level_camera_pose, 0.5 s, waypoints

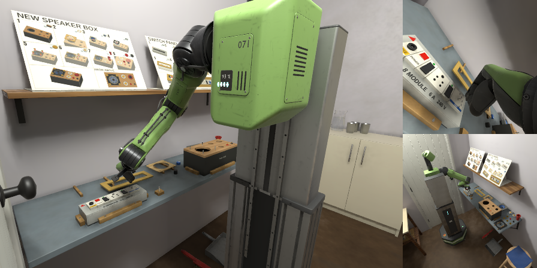R -285 414 790, 14 90 42, -75 -18 63, 0, tips 23 46 81, 17 48 125, 6 44 75, -10 40 67. Base. Camera 1271, 1 25 97, 100 -3 0
R429604448514590542425482563000t500500500i500500500m500500500r500500500 B500500500

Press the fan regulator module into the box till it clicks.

R429609449516590540425485564000t498498499i500499500r500500499
